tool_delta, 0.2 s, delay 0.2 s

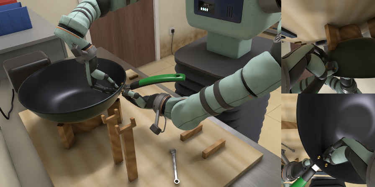R -102 392 620, 86 46 -20, -46 88 7, 0, tips 11 38 103, 18 44 105, 4 44 105. L -83 403 619, -84 -49 22, 19 -66 -73, 0, tips 16 -30 91, 16 -46 92, 5 -36 56. Base. Camera 1397, -4 56 83, 100 7 0

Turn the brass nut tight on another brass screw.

R500500503t503503499i499497499m500499499 L500501500500500500500t500501500i500499500m500500500 B500500500
